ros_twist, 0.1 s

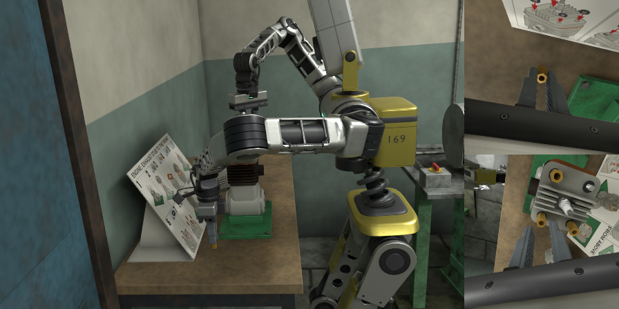R 331 -76 293, 0 0 -100, 87 50 0, 23. L 439 148 44, 0 0 -100, -1 -100 0, 13. Base. Camera 234 1195 616, 12 -95 -30, -99 -10 -8

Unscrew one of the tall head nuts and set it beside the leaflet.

right_twist: {linear: {x: 0.000, y: 0.001, z: -0.070}, angular: {x: 0.00, y: 0.00, z: 0.00}}
right_gripper: {position: 0.023}
left_twist: {linear: {x: 0.001, y: 0.001, z: -0.032}, angular: {x: 0.00, y: 0.00, z: 0.00}}
left_gripper: {position: 0.006}
cmd_vel: {linear: {x: 0.000, y: 0.000}, angular: {z: 0.00}}
